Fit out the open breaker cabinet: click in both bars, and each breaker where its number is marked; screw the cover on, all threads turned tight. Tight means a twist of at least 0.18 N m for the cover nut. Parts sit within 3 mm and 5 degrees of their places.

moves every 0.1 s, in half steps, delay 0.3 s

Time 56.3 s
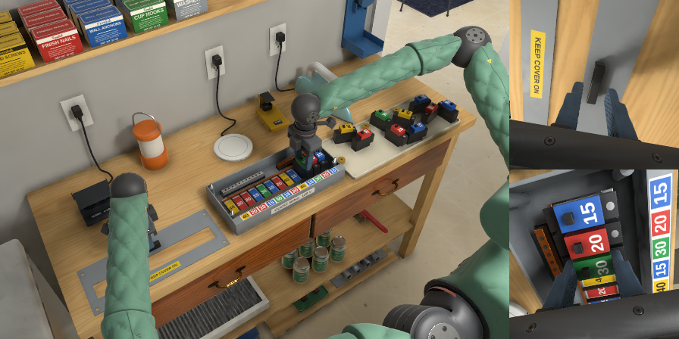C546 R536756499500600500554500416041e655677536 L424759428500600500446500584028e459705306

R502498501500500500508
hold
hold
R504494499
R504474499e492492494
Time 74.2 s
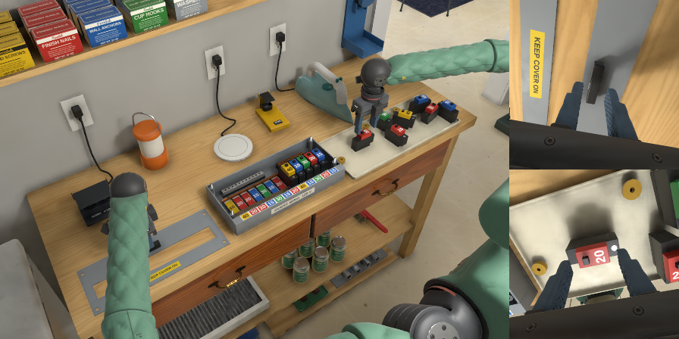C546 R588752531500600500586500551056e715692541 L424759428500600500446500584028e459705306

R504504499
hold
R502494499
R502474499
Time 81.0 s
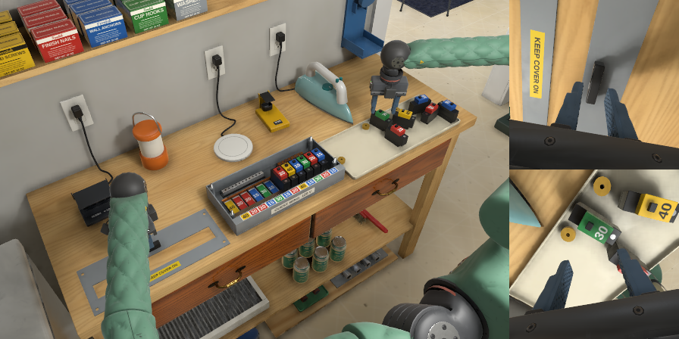C546 R612746553500600500600500501056e738690533 L424759428500600500446500584028e459705306

R612506573502468499500e562540475
R606502569500468500500e553532476
R582502553500474500500
R558502539501482498500
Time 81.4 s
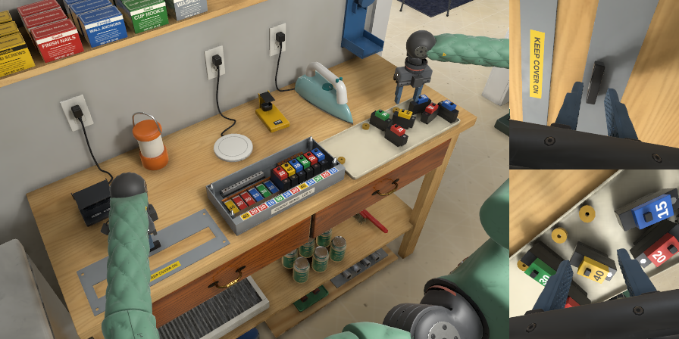C546 R635747569500600500597500524056e755699527 L424759428500600500446500584028e459706306

R529500519
R507498504
R501496498
R501496498500498500500
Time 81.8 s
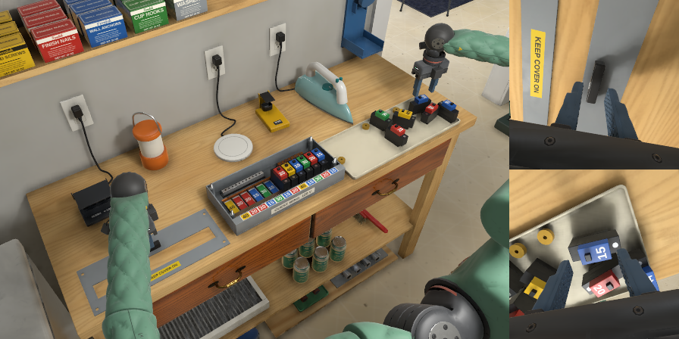C546 R648748578500600500593500538056e762704523 L424759428500600500446500584028e459705306

hold
hold
hold
hold
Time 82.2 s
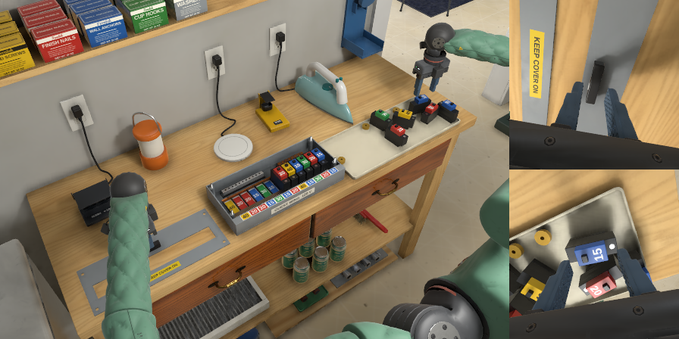C546 R648748578500600500592500538056e762704523 L424759428500600500446500584028e459705306

R499498498
hold
hold
R501498498
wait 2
R499518498
R497536497
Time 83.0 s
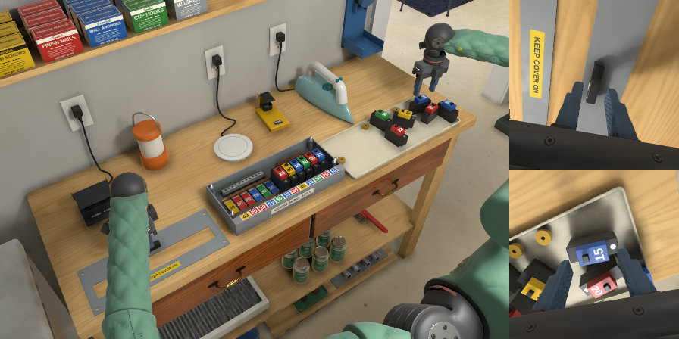C546 R648748578500600500592500538056e762704524 L424759428500600500446500584028e459705306

R499542498
R502530499501500502476
R501516498
R501504498
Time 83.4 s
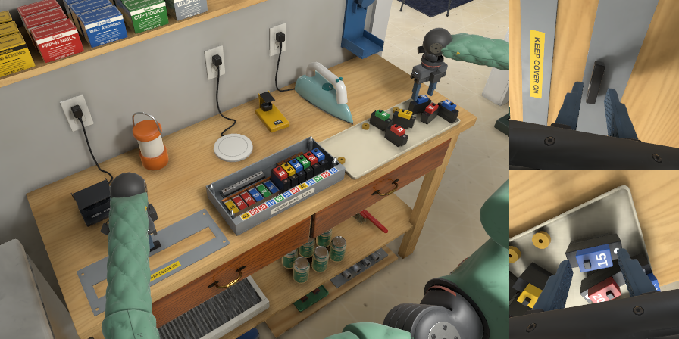C546 R647754577501600500592500538056e762706524 L424759428500600500446500584028e459705306

hold
R502496499
R502474499
R501446498e487476504
R501414498
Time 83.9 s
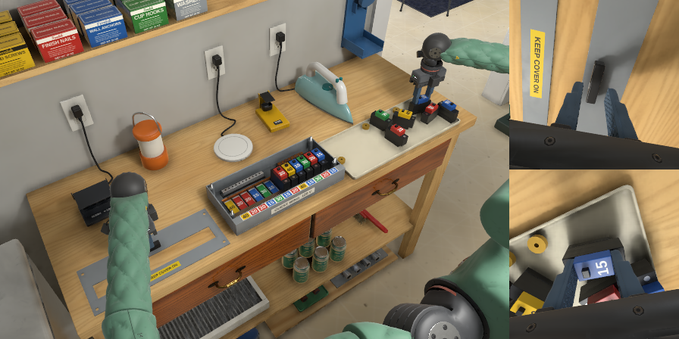C546 R647756577500600500592500538041e762706524 L424759428500600500446500584028e459705306

R496398493500502500500
R467408474500510500500
R434430455499518498500e444450523
R406460436499526498500e429446529
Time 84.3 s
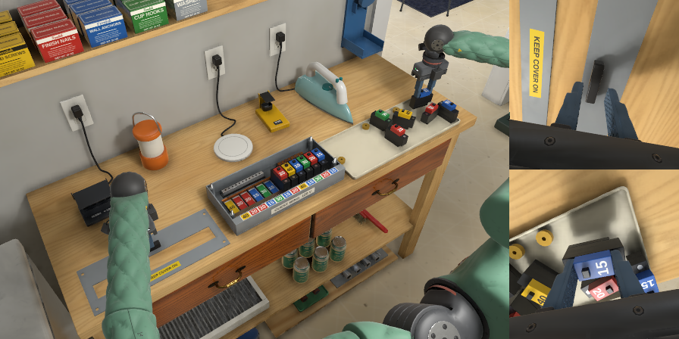C546 R647744577500600500592500538041e761702524 L424759428500600500446500584028e459705306

R392484424500532500500e422452532
R391496422500534500500e415456531
R391498422501534502500e409456529
R391498422501532502500e404454527
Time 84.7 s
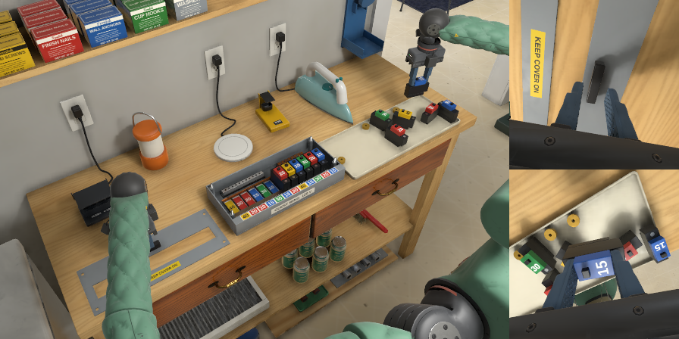C546 R631732567501600500597499524041e749691528 L424759428500600500446500584028e459705306

R389496420501532502500e395458527
R389496420499534502500e390458522
R389498422499534502500e384456518
R389498422500534500500e381456513
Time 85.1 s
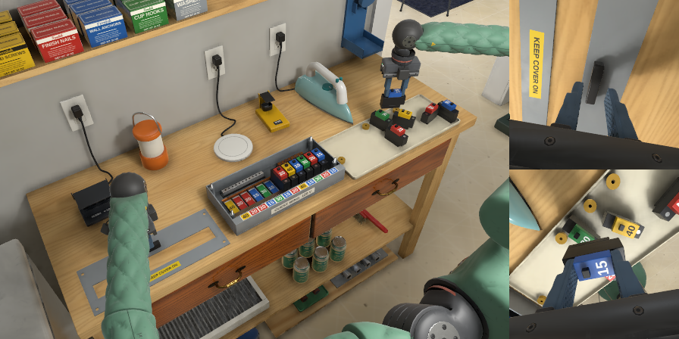C546 R608732550501600500600499499041e730682533 L424759428500600500446500584028e459705306

R392496424500532500500e378460509
R392498424501532502500e376464504
R392498424501532502500e374464496
R391498422499534502500e367466489
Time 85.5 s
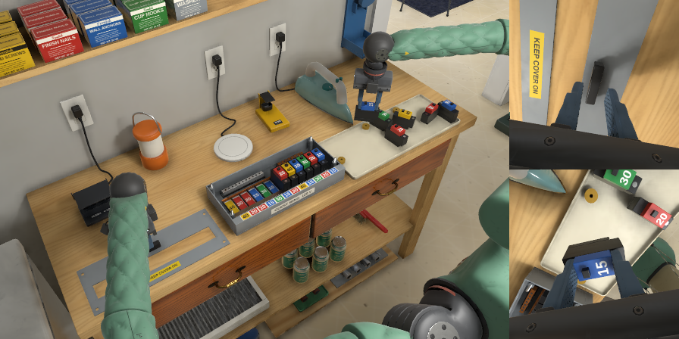C546 R583732533501600500597499474041e707671535 L424759428500600500446500584028e459705306

R392496426499532502500e370470484
R392496426501532502500e368474479
R392496424501534502500e364478472
R391496422501532502500e367480467
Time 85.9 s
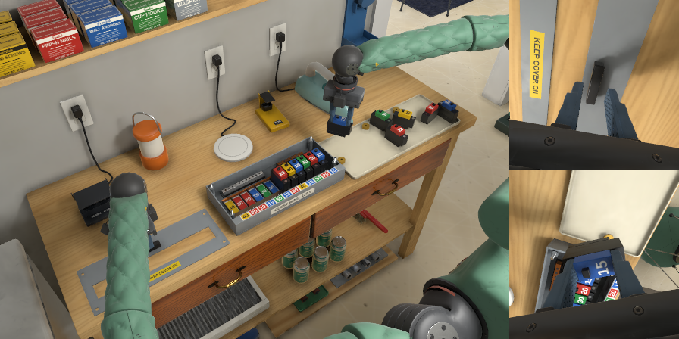C546 R559732517501600500587499451041e682663532 L424759428500600500446500584028e459705306

R392496424501532502500e367484460
R391496422500532500500e365488453
R394500425500532500500e370494449
R413520438501526502500e390508460
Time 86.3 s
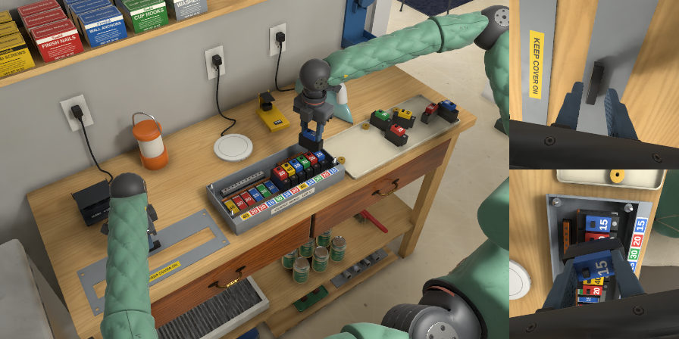C546 R535732500501600500573500432041e655656525 L424759428500600500446500584028e459705306

R434544453501520502500e408522473
R466568477499512502500e435536492
R492578494
R505568503
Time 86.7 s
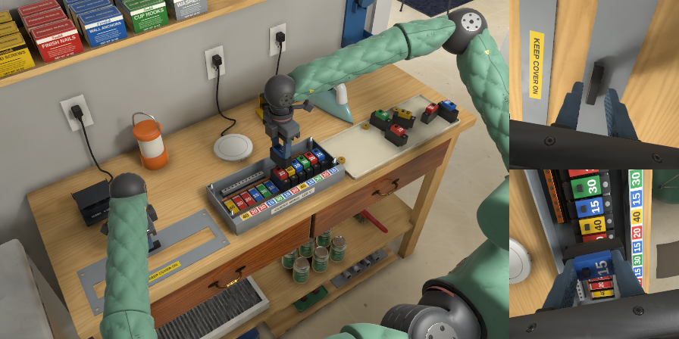C546 R514735485501600500557500418041e634656516 L424759428500600500446500584028e459705306

R504550501
R504526499
R503506497
hold
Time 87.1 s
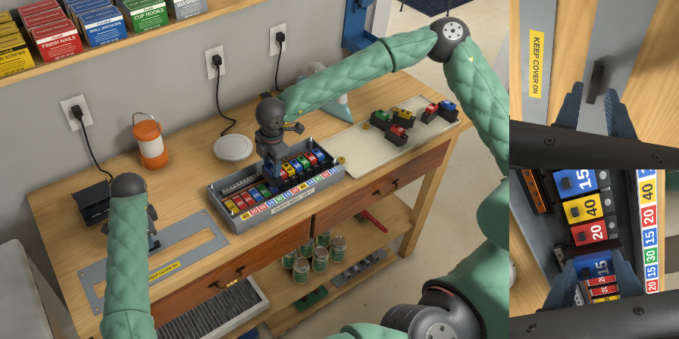C546 R511751484500600499554500416041e629662518 L424759428500600500446500584028e459705306

hold
hold
hold
R504496501
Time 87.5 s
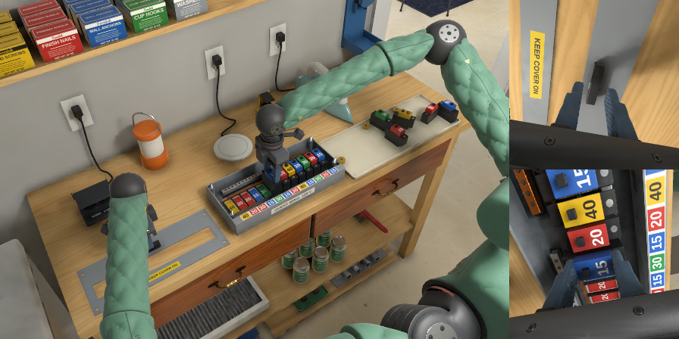C546 R511753484500600500554500416041e629662518 L424759428500600500446500584028e459705306

R506496500
hold
hold
hold
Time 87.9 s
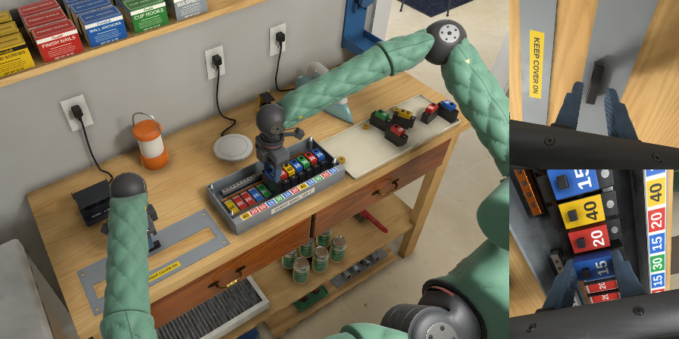C546 R511753484500600500554500416041e630662518 L424759428500600500446500584028e459705306

R502498499
R502502499
R504510499
R504516499
R502518501
R502518501
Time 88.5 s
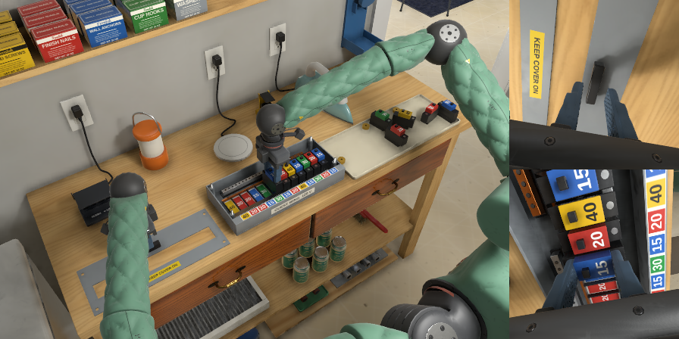C546 R511754484500600500554500416041e629663518 L424759428500600500446500584028e459705306

R502522499
R502528499e479516498
Re479518498
hold
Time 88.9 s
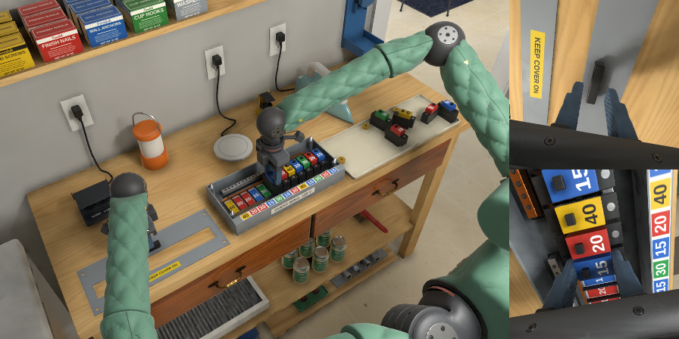C546 R512756484500600500554500416041e629664519 L424759428500600500446500584028e459705306

hold
hold
R502512501
R505502503500500500510
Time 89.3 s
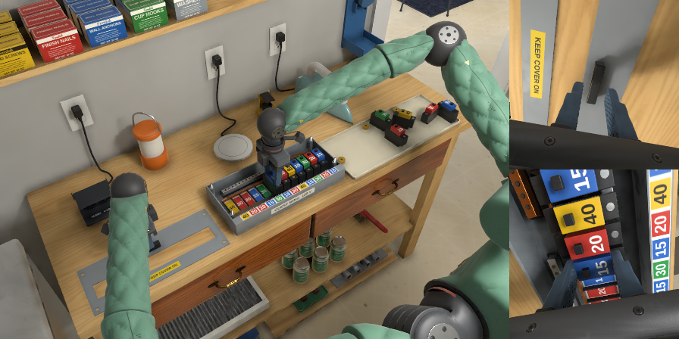C546 R512756484500600500554500416041e628664518 L424759428500600500446500584028e459705306

R505498503500500500508
hold
hold
R504494499
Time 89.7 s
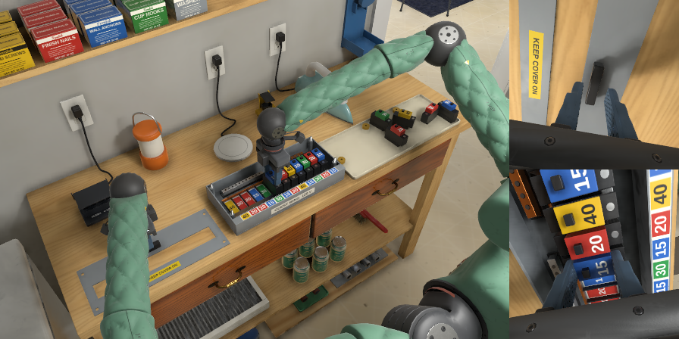C546 R511756484500600500554500416051e629663518 L423759428500600500446500584028e459705306

R504472499
R509448502500500500507
R536438523
R566442547500498500500e562484519
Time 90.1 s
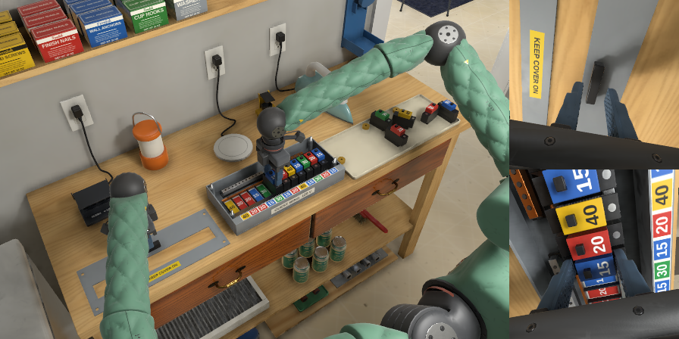C546 R512754484500600500554500416049e630663518 L424759428500600500446500584028e459705306

R593462568500496500500e587492533
R608486576500494500500e596508540
R614498583500494500500e602518543
R615500585499494498500e606522539
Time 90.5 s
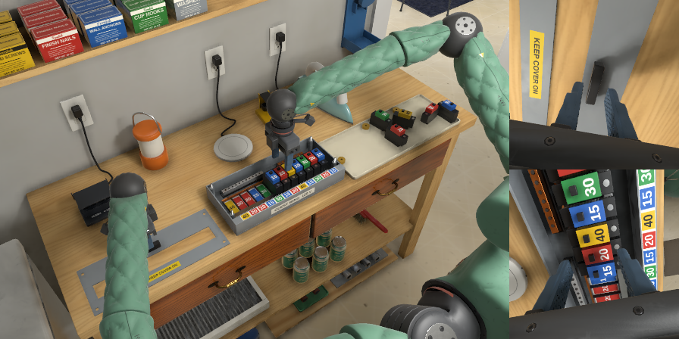C546 R524744493500600500556500417056e645658522 L424759428500600500446500584028e459705306

R612500581499494498500e602522534
R614500581e607524529
R616500582500496500500e609528524
R616504582502494499500e606534521
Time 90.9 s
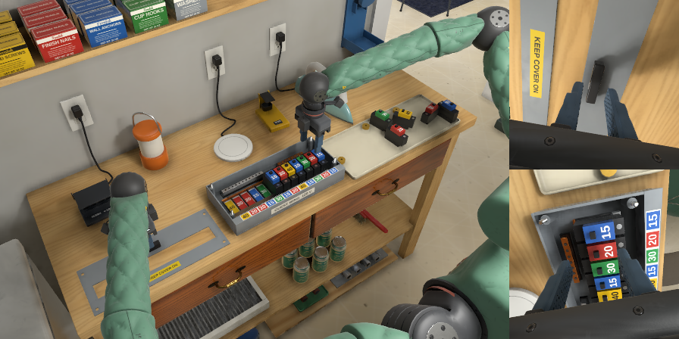C546 R547744511500600500559500419056e670660530 L424759428500600500446500584028e459705306

R614504581502494499500e603536515
R612506581499496498500e599538510
R614508583499496498500e600540506
R612506583500494500500e596540501
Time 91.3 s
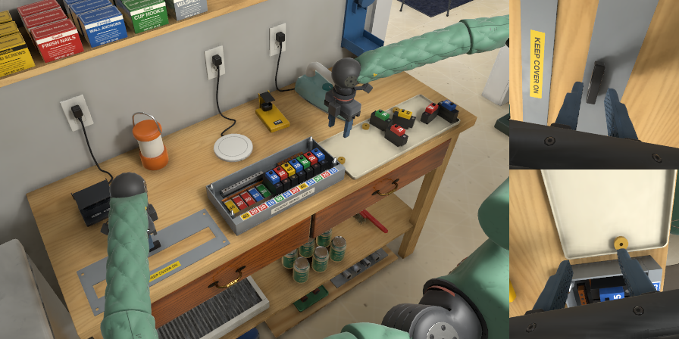C546 R571745528499600500562501422056e697666534 L424759428500600500446500584028e459705306

R612506581500494500500e591542498
R606506577500496500500e582542494
R587506562502496499500e561534494
R563504544e539526497
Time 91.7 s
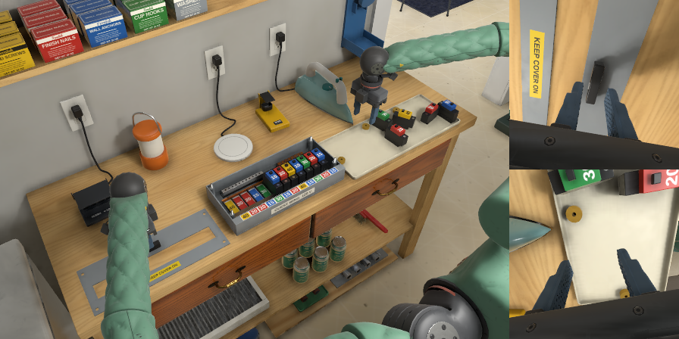C546 R595747546499600499565500424056e721674533 L424759428500600500446500584028e459705306

R529498521e509510502
R510498505
hold
hold
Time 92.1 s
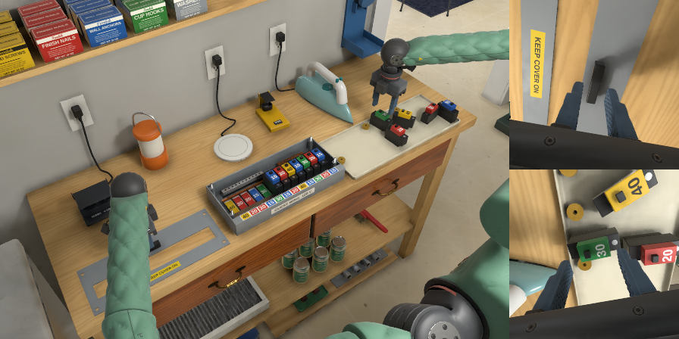C546 R608748556499600500567500425056e733680532 L424759428500600500446500584028e459705306

R504498499
hold
R504508501
R502528501500498500500
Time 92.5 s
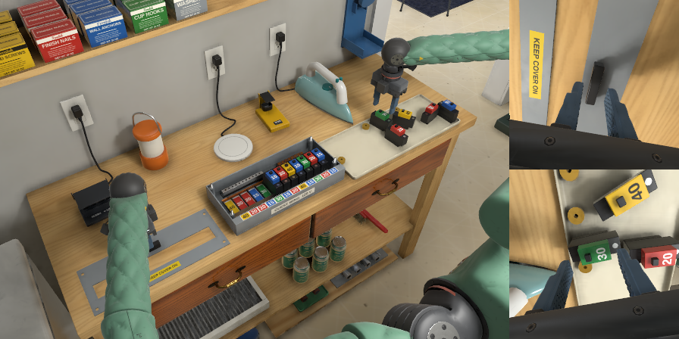C546 R608748556500600500567500425056e733680532 L424759428500600500446500584028e459705306

R502540499
R502538499
R502524499500500500476
R504510499
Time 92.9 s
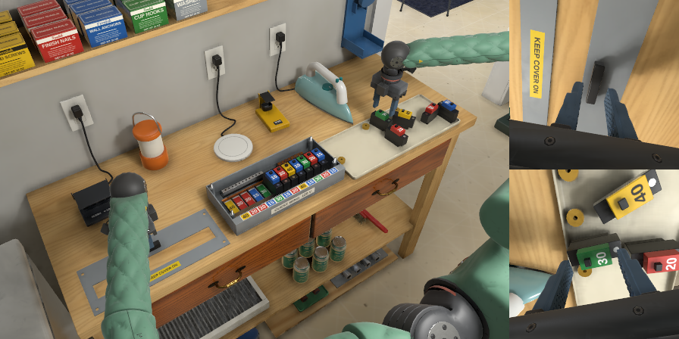C546 R608753556500600500567500426056e732682533 L424759428500600500446500584028e459705306

hold
hold
R504484499
R502462499e489484497
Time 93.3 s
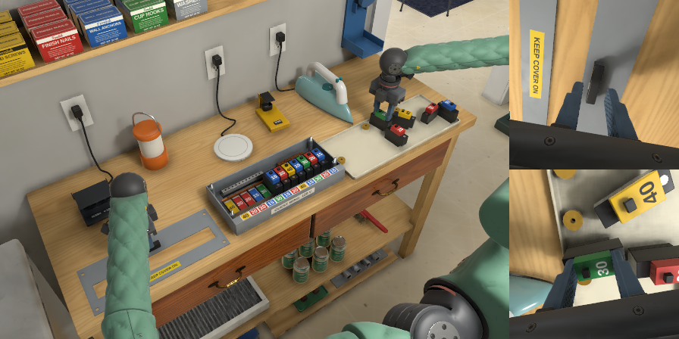C546 R608756556500600500567500426041e732683533 L424759428500600500446500584028e459705306

R502430499e489472493
R502402499e491466490
R486398488e475460493
R456414465500502500500e449456498
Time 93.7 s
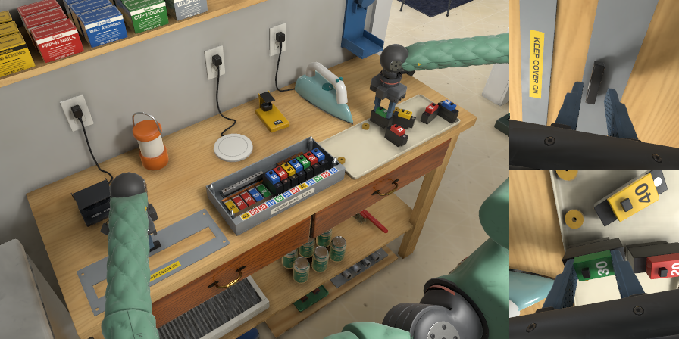C546 R608749557500600500567500426041e732680532 L424759428500600500446500584028e459706306

R427446445500504500500e423456506
R409474431500504500500e405460512
R402494425500504500500e397466512
R400500423498506501500e392468507
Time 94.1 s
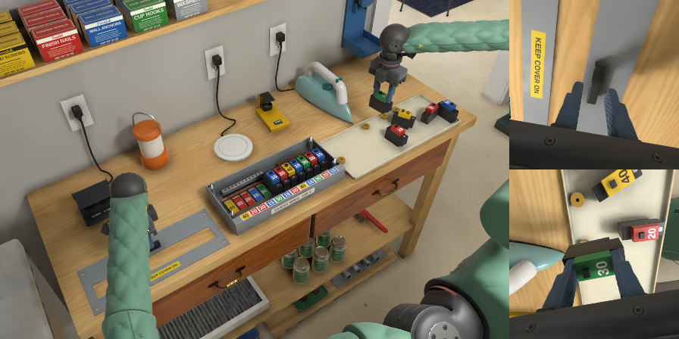C546 R599732550500600500566500425041e725671530 L424759428500600500446500584028e459705306

R399498421e387470505
R402496423501504502500e385472501
R402496423501506502500e382476497
R400496423e381480494
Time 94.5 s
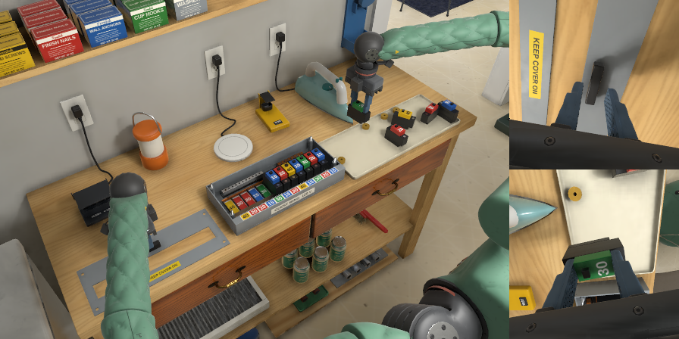C546 R577732534501600500564499423041e704663531 L424759428500600500446500584028e459705306

R401496425501504502500e378484488
R400498423501506502500e376486483
R400496423e377490478
R400496423500504500500e374492475
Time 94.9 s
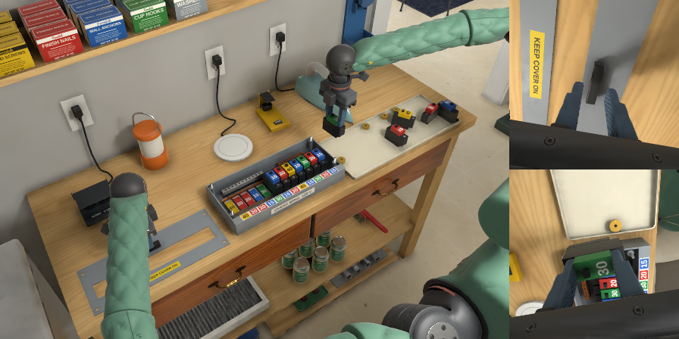C546 R555732517501600500561500421041e680656529 L424759428500600500446500584028e459705306

R402496425500506500500e376496470
R400496423e377500466
R397496422501504502500e375506460
R397496422501504502500e376508454
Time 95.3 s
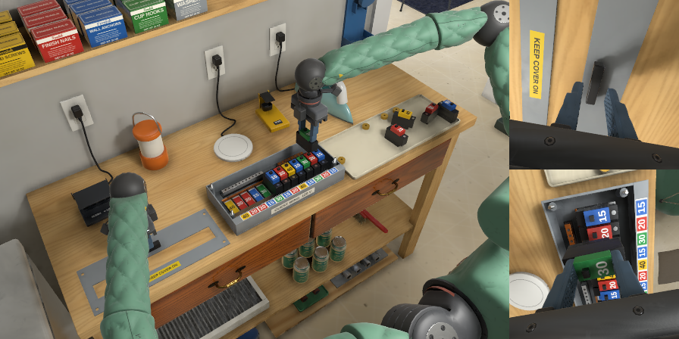C546 R533732501501600500558499418041e656653522 L424759428500600500446500584028e459705306

R413512432499504502500e390516460
R432534445499504502500
R457558467
R484574488
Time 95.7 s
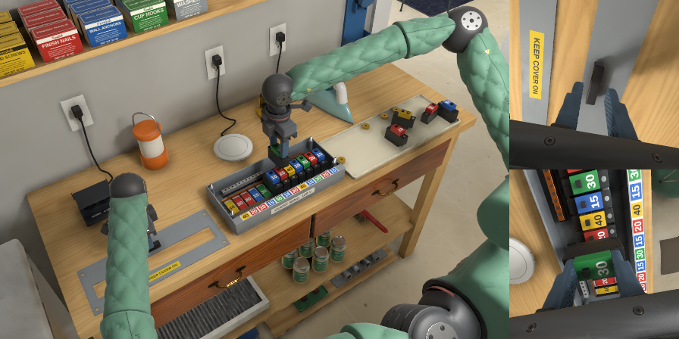C546 R511733484501600500555500417041e633652513 L424759428500600500446500584028e459705306

R501574498
R506558500
R504536499e475524499
hold
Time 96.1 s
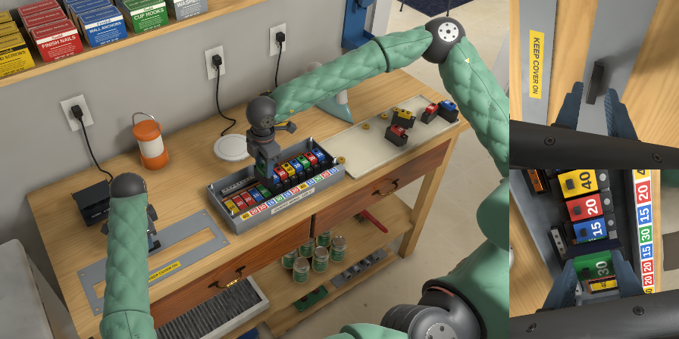C546 R505748480500600500554500416041e625659513 L424759428500600500446500584028e459705306

hold
hold
hold
R505500503
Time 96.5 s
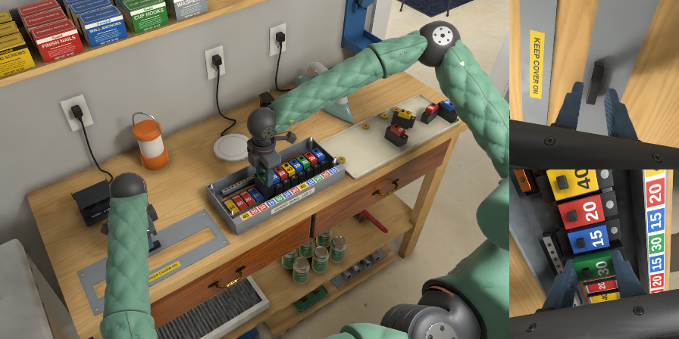C546 R505753480500600500554500416041e623660513 L424759428500600500446500584028e459705306

R507504502
R504510501
R504516499
R504520499
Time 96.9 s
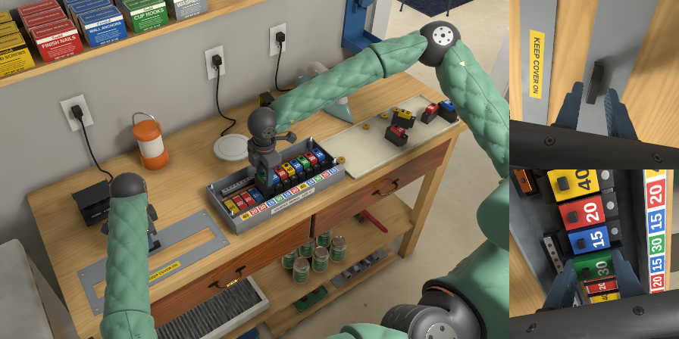C546 R506754480500600500554500416041e624661513 L424759428500600500446500584028e459705306

R502526501
R502520501
R503524503
R503526503
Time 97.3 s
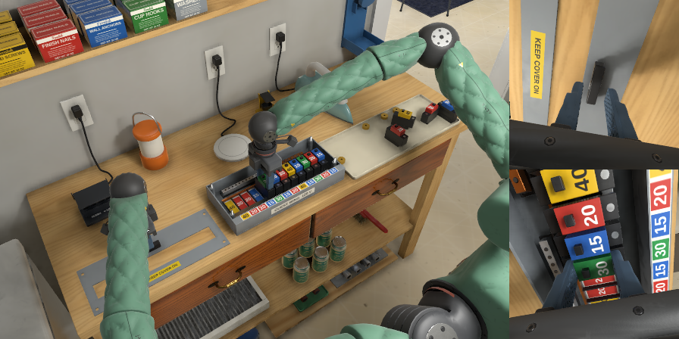C546 R506756480500600500554500416041e623662514 L424759428500600500446500584028e459705306

hold
hold
hold
R503512503
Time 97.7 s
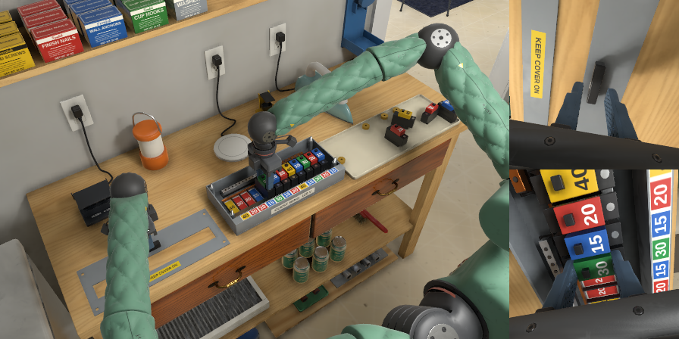C546 R505756480500600500554500416041e622663514 L424759428500600500446500584028e459705306

R502500501500500500510
R502498501500500500508
hold
hold
R506494500
